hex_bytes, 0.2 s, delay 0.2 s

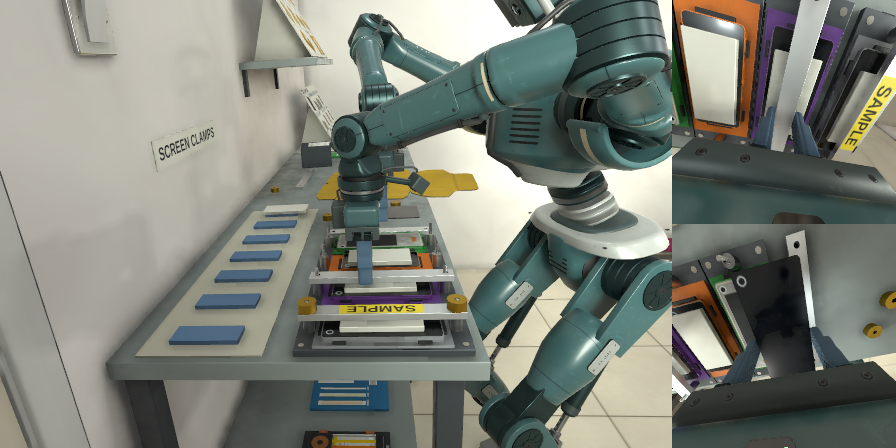R 75 275 846, 1 100 1, 9 -1 100, 71. L 26 302 618, 0 100 -1, -9 -1 -100, 23. Base. Camera 343, -2 34 94, 100 7 0

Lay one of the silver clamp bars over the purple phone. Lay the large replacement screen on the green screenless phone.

7F871E873814804800683800800800800800800E7F800800800
